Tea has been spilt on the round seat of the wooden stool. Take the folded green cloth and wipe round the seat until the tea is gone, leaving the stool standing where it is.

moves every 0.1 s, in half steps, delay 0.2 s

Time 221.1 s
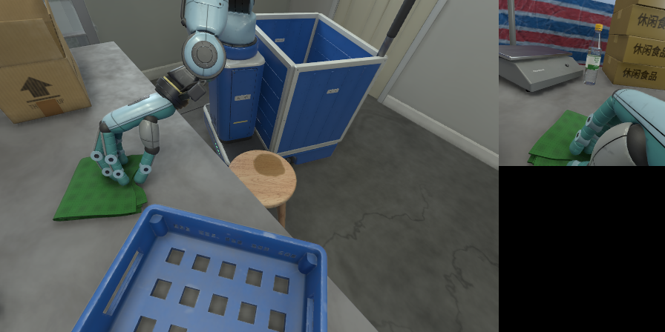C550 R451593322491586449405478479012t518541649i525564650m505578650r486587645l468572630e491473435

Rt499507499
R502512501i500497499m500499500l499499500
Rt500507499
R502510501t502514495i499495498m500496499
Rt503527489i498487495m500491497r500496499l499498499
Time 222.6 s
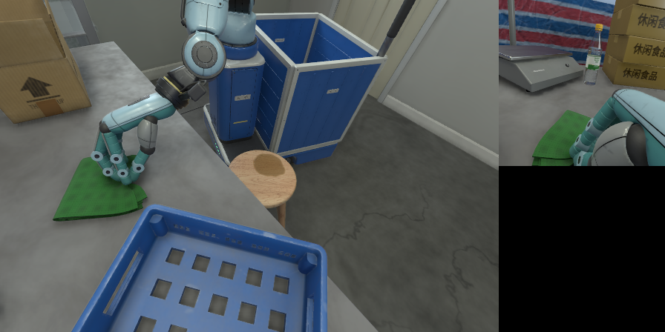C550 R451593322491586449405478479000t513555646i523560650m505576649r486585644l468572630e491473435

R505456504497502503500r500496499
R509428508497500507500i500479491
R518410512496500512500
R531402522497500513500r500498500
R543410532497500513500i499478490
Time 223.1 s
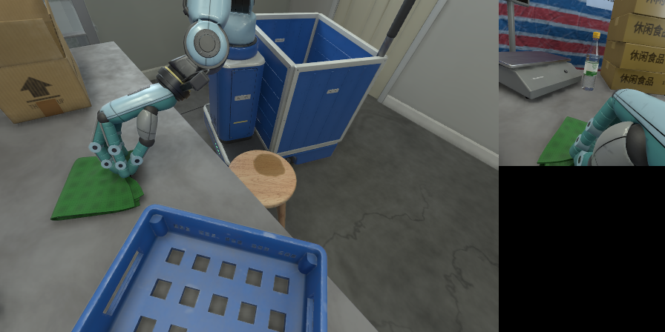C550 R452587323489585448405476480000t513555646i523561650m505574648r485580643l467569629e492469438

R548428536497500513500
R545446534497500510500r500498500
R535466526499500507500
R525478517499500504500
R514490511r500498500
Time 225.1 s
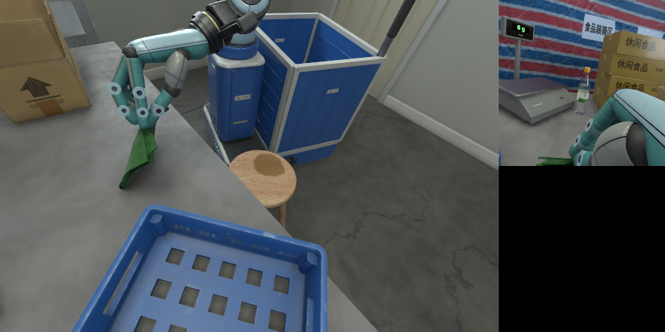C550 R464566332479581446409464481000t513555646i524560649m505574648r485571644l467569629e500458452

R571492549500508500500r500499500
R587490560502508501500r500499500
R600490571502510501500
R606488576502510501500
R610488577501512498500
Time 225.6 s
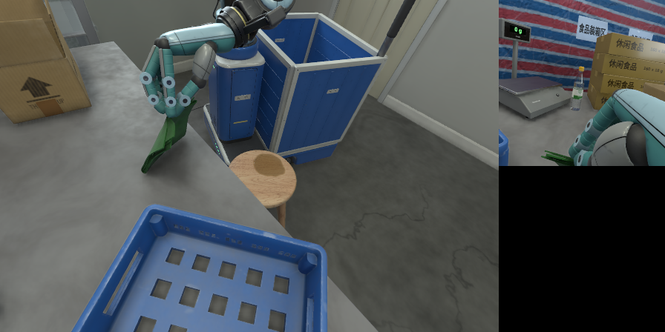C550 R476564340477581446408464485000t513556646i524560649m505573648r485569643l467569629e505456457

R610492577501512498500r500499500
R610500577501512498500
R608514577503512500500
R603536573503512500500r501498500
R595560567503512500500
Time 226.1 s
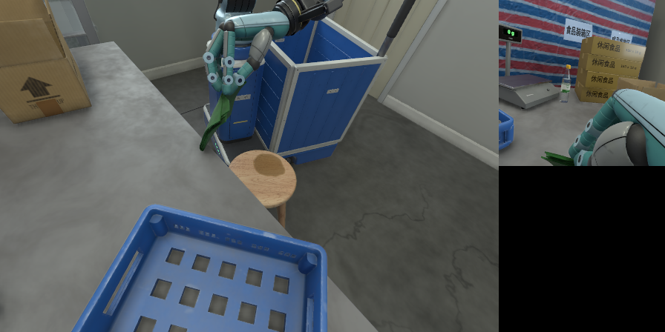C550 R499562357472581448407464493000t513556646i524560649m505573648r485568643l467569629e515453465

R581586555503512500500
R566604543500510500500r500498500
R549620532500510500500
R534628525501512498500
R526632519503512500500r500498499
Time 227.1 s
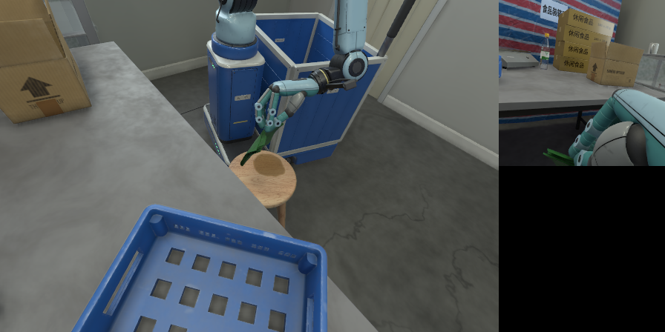C550 R525604375463581455408463510000t513556646i524560649m505573648r486566643l467569629e544477446

R547624505
R554622500
R559614497
R559608494
R553592494
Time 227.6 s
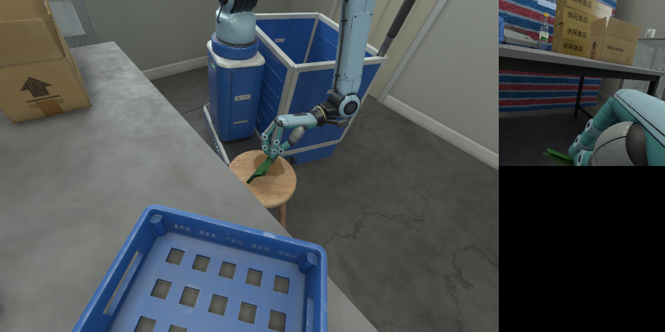C550 R534633376461581456408463512000t513556646i524560649m505573648r485565643l467569629e558500436

R545578495
R534554496
R523536498
R511518499
hold
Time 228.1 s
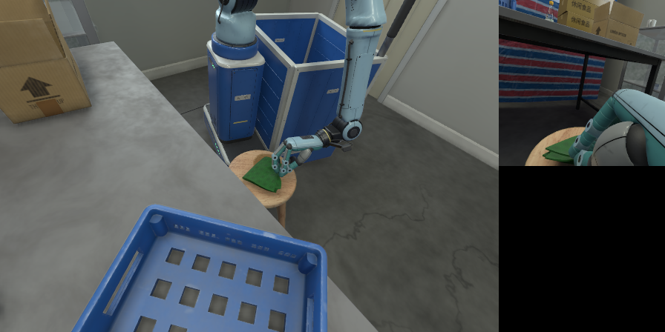C550 R545653375461581456408463512000t513556646i524560649m505573648r485565643l467569629e568519432

hold
hold
hold
hold
R500504500
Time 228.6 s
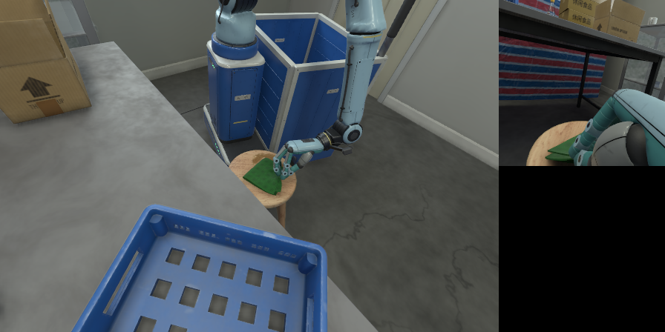C550 R547655375462582456408463512000t513556646i524560649m505573648r485565643l467569629e569521431

R500508500
R500512500
R500512500
R500514500
R500514500
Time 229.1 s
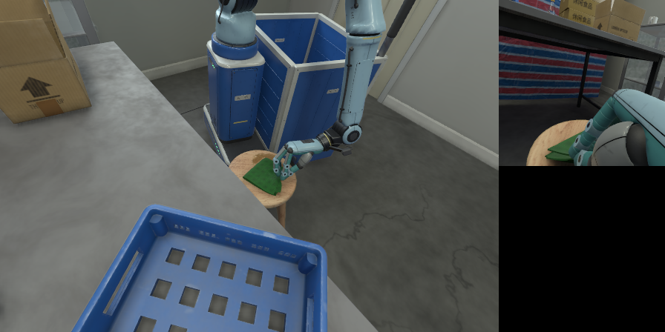C550 R547656375462582456408463512000t513556646i524560649m505573648r485565643l467569629e569522431

R500514500
R500512500
R500514500
R500514500
R500514500
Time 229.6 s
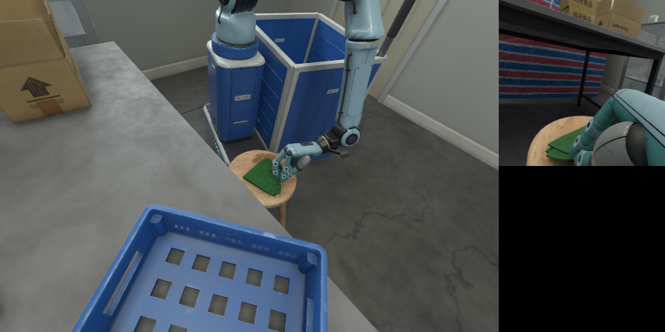C550 R547659375462582456408463512000t513556646i524560649m505573648r485565643l467569629e570525430

R500514500
R499516502
R500498500
R499496502
Rr500500501
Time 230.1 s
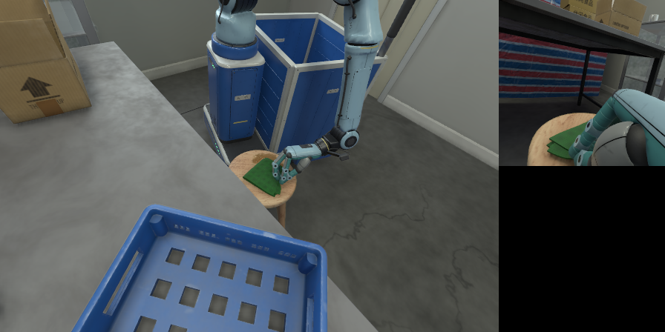C550 R547662375462582456408463512000t513556646i524560649m505573648r486565643l467569629e570527430

Rr500499500
hold
hold
R500502503
R504502511
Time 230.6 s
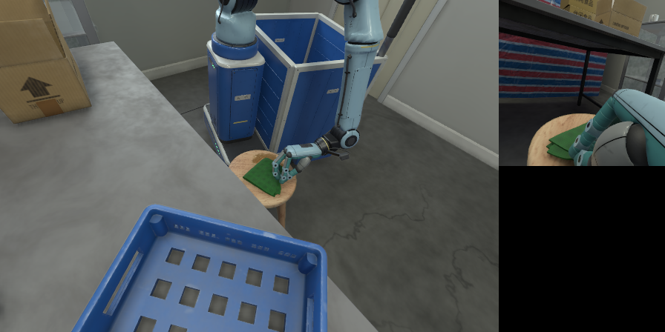C550 R547661375462582456408463512000t513556646i524560649m505573648r486566643l467569629e570526430

R508502525
R511502540
R508504553
R499504558
R489502561
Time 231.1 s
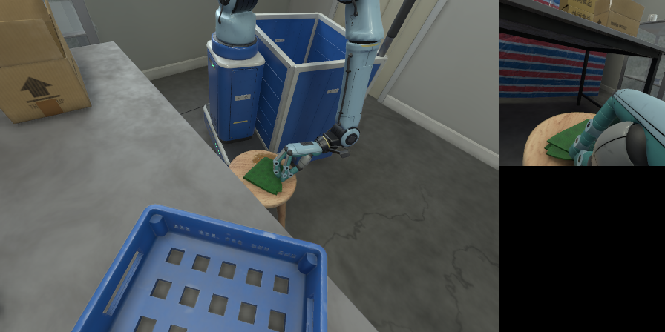C550 R548661378462582456408463512000t513556646i524560649m505573648r486566643l467569629e572526432

R472502560
R458504551
R444504534
R433504516
R428502493
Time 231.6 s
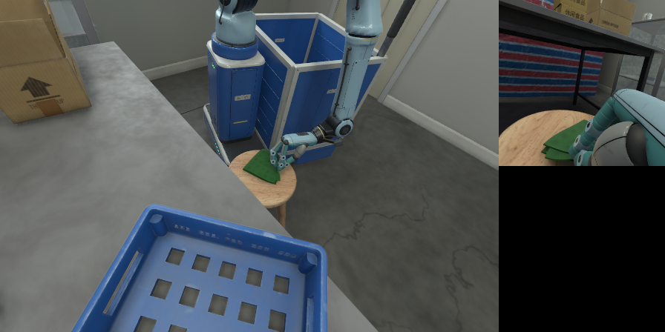C550 R545661390462582456408464511000t513556646i524560649m505573648r486565643l467569629e574523437

R426502474t508529485
R435502453
R446502436
R466502421
R486502412
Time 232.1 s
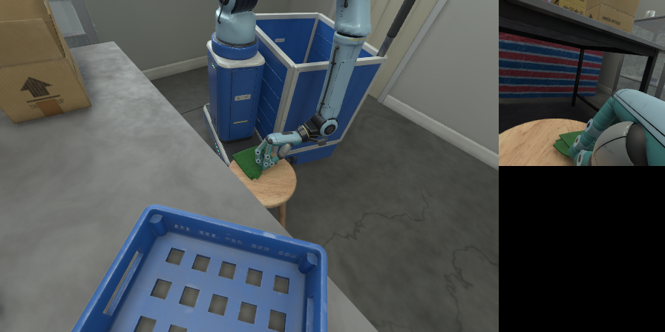C550 R531661388462582457408464511000t513556646i524560649m505573648r486564642l467569629e565521432

R513502410
R535500415
R556500427
R572502443
R585502468
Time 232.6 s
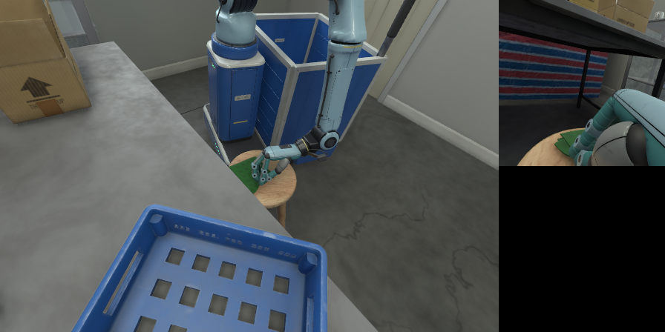C550 R529661371462582457408463512000t513556646i524560649m505573648r485566643l467569629e559524424

R590502493
R586502524
R576504546
R560502569
R544502582
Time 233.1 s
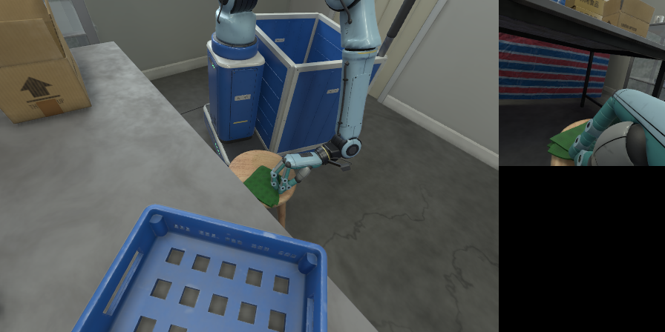C550 R546661365462582457408463512000t513556646i524559649m505573648r485568644l467569629e568529426

R524504591
R506504595
R486504594
R467502589
R444504573
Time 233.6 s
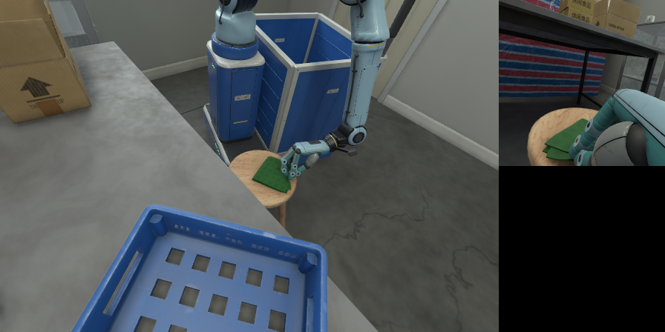C550 R555661382462581456408463511000t513556646i524559649m505573648r486567644l467569629e576527435

R426504556
R413504528
R405502506
R410502478
R416502458
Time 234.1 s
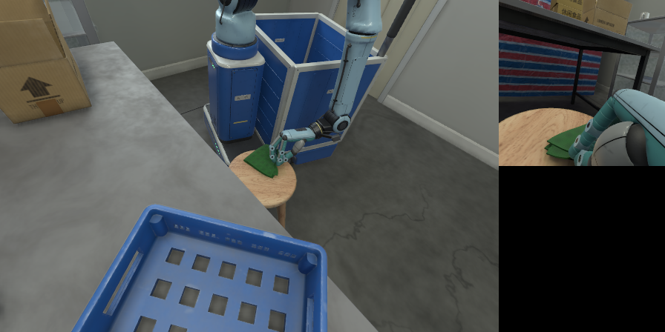C550 R544661396462582456408464511000t513556646i524559649m505573648r486564643l467569629e575522439

R432502437
R449502423
R471502412
R491500406
R516500407
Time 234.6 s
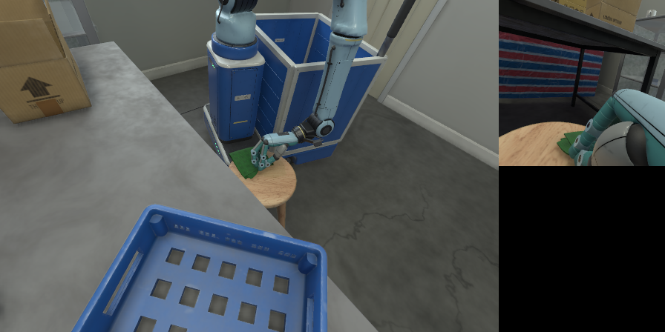C550 R527661387462582457408464511000t513556646i524559649m505573648r486564643l467569629e563521430

R535502415
R553502428
R564502443
R559500463
R546502478
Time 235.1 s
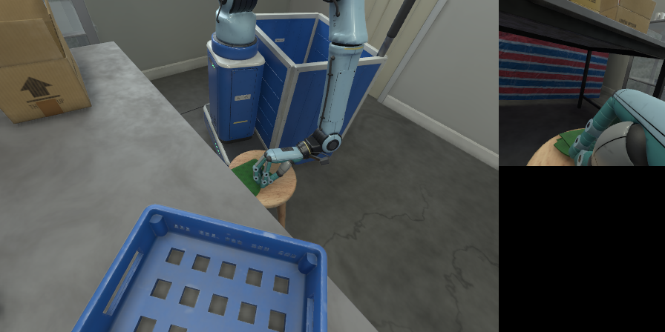C550 R531661368462582457408463512000t513556646i524559649m505573648r485566644l467569629e560525423

R526502490
hold
hold
hold
R500498500500500500500
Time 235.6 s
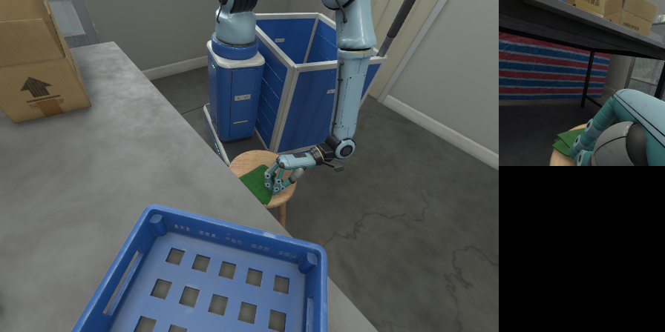C550 R539661363462582457408463512000t513556646i524559649m505573648r485567644l467569629e563528423

R498492499
R497484497498500499500
R492466494
R487446494
R481420492
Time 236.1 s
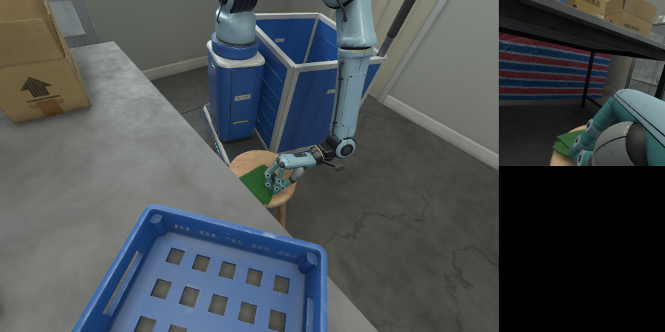C550 R539660363462582457408463511000t513556646i524559649m505573648r485566644l467569629e563527423

R479402491
R478386490
R476378491500498500500
R479372494500496500500
R483372496500494497500
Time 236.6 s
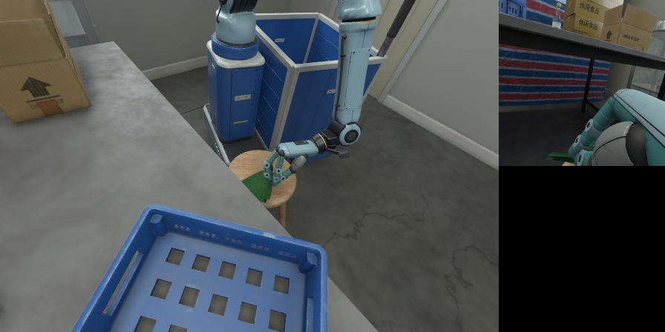C550 R536643361463582456407464511000t513556645i524559649m505573648r485566644l467569629e557511426

R487372497500494497500
R488372498500494497500
R491370498500494497500
R493370499500494497500
R493370499500492497500
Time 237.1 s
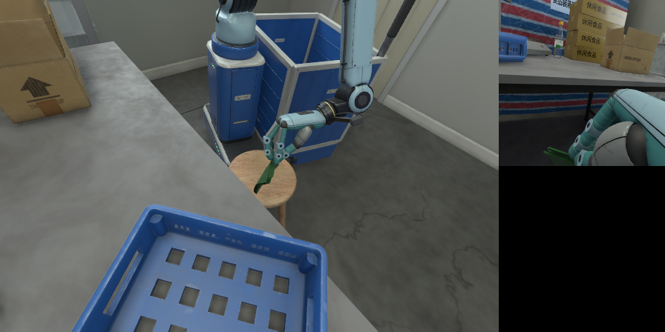C550 R532614360467582454406466507000t513556645i524559649m505573648r485566644l467569629e548488436

R493372499500492497500r500498499
R490370497500492497500
R484372495500494497500
R469376488500494497500
R453386482500492497500
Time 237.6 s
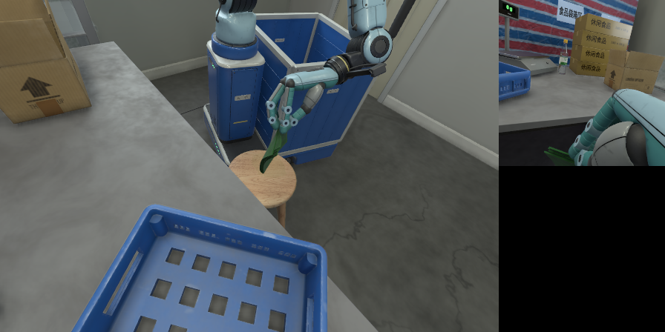C550 R530586359472583452405469501000t513556645i524559649m505573648r485565643l467569629e537468451

R430402472500492497500
R414420464500492497500
R397444455500494497500
R388464453500492497500
R383484451500492497500
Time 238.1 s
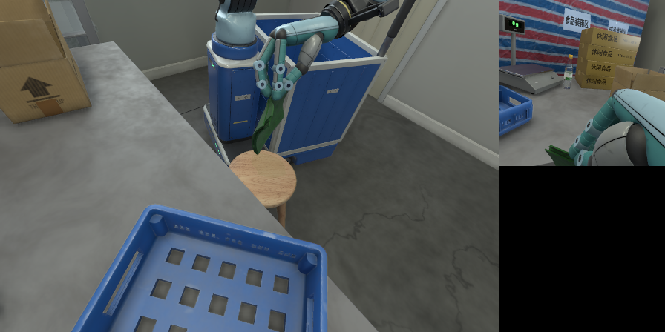C550 R519562355477584451404471496000t513556645i524559649m505573648r485565643l467569629e523455463

R381492450498492496500
R379500449498494496500
R379500449498494496500
R379500449500492497500
R381500450500492497500
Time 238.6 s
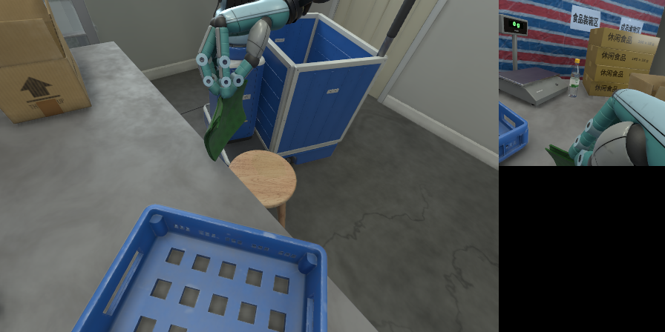C550 R494557344483585450404475490000t513556645i524559649m505573648r485565643l467569629e511452463

R381500450498492499500
R379500449497494497500
R381500447498494496500
R382506448498494496500
R389524449500492497500
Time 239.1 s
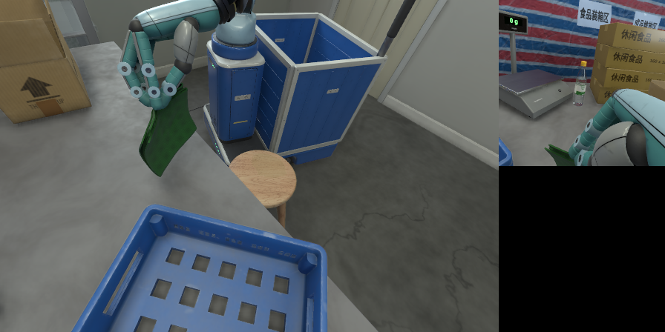C550 R467557332488585449404477484000t513556645i524559649m505573648r485565643l467569629e500454458

R403548455498494499500
R441582468
R481606482
R517618495
R530614504
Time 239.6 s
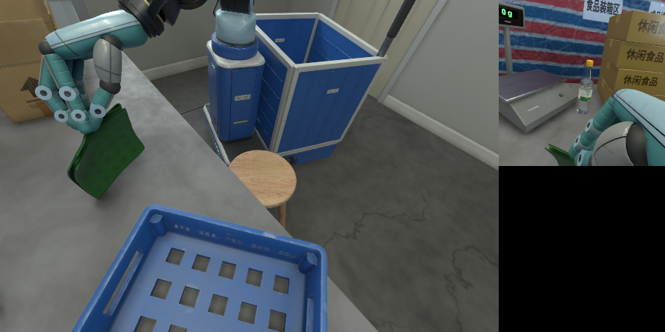C550 R445564322493585448404479479000t513556645i524559649m505573648r485565643l467569629e489459449

R533596506
R531580507
R522554505
R513536503
R507518501
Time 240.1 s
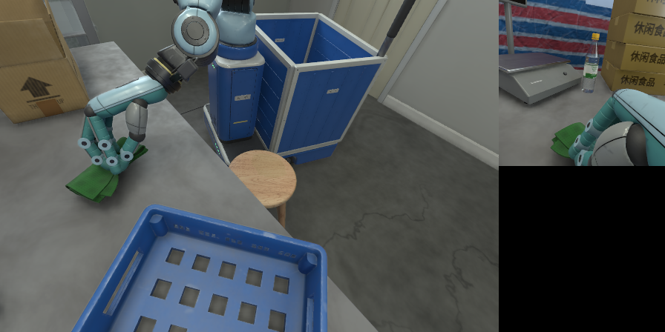C550 R450586322492585448404479480000t513556645i524559649m505573648r485565643l467569629e490470439

hold
hold
hold
Rt509527486i499480491
Rt508516492i500489495m500496498r500502500l500503501
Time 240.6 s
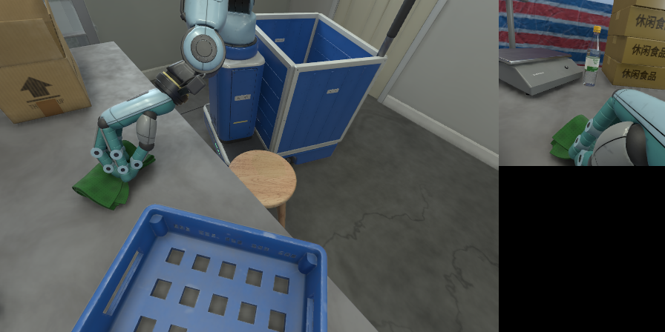C550 R452591322492585448404479480000t513556645i524559649m505573648r485565643l467569629e491472437

Rt506495500i501506500m500501500r500508501l500508501
Rt505479503i500515501m500504501r500512501l499511501
Rt504476503i501517500m500505501r500511501l500510500
Rt502481502i500514500r500509501l500507500
Rr500506501l500505500
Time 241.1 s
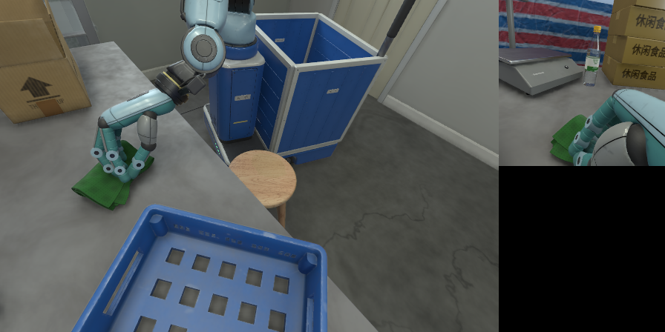C550 R452591322492585448404479480000t516551645i525564649m505574648r485572644l467576630e491472437

Rt500499500l500503500
Rl500501500
R503492503t500496500i500504500m500504500r500504500l500502500
R507482503t500493500i500508500m500507500r500508499l500505500
R516462505t500490500i500510500m500510500r500509500l500508500
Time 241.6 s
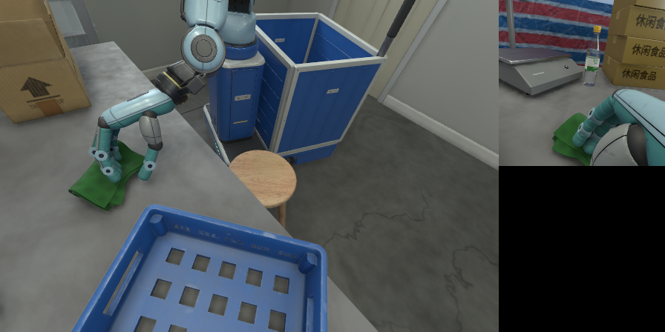C550 R452591322492585448404479480027t518533648i525578649m504578649r485581645l468584630e491472437

R522444510t500489500i500511500m500511500r500509500l500510500
R525422523t500488500i500511500m500511500r500509500l500509500
R521408538t500490500i500510500m500510500r500508500l500507500
R511402550l499506500
R501408560
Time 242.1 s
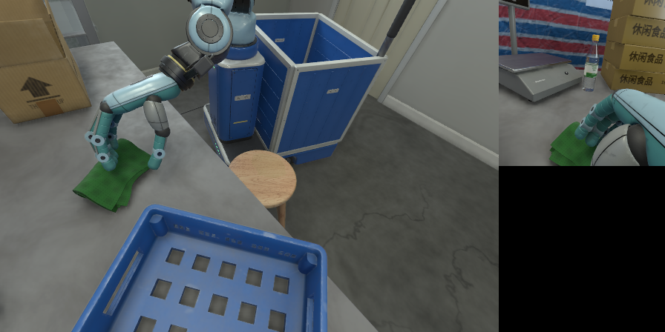C550 R455582324492585448404479480054t518520648i525592649m504592649r485593645l468595630e493466442

R496418559
R494432552t500499500l500501500
R495452537
R495468525
R497486513
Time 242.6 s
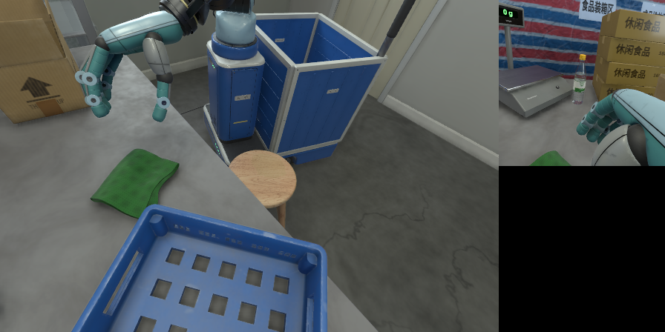C550 R456563336492585448404479480066t518514648i525598649m504598649r485598645l467601630e494454460

R498494506
hold
hold
hold
hold
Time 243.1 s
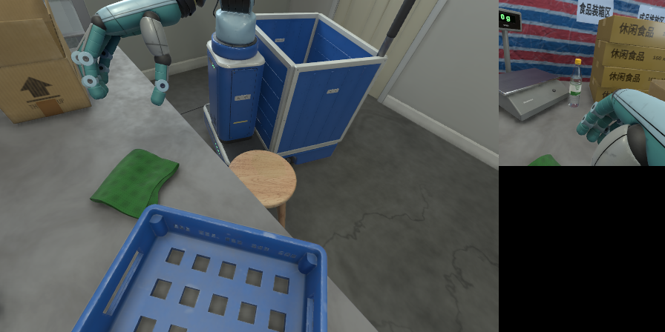C550 R455559339492585448404479480067t518513648i525598649m504598649r485598645l467601630e494451465

hold
hold
hold
hold
hold
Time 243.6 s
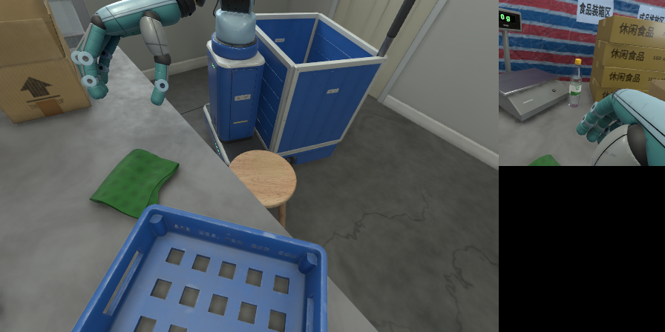C550 R455559339492585448404479480067t518513648i525598649m504598649r485598645l467601630e494451465

hold
hold
hold
hold
hold
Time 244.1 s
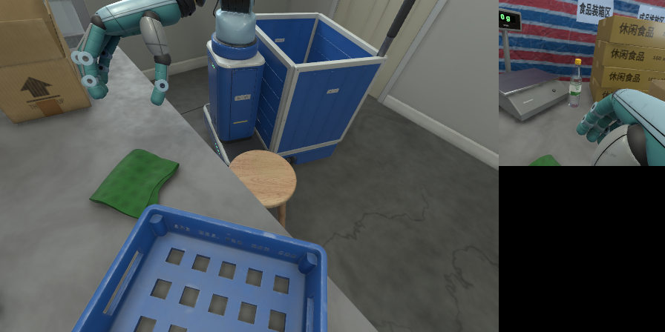C550 R455559339492585448404479480067t518513648i525598649m504598649r485598645l467601630e494451465

hold
hold
hold
hold
hold
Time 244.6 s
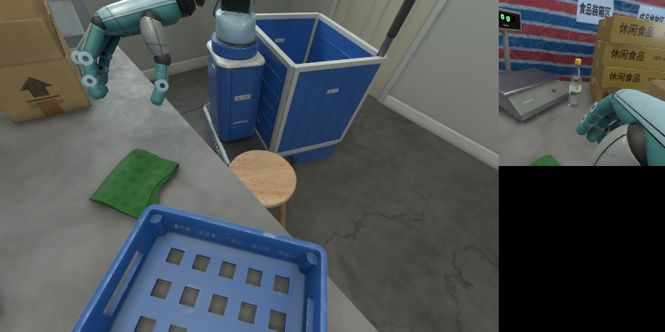C550 R455559339492585448404479480067t518513648i525598649m504598649r485598645l467601630e494451465

done
